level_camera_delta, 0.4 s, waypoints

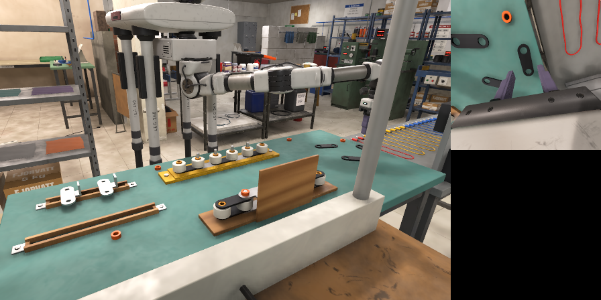R 555 319 992, 0 100 0, 92 0 38, 47. Base. Camera 399, 1 38 92, 100 -2 0

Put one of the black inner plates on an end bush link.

R502569495500500499500 B500500500
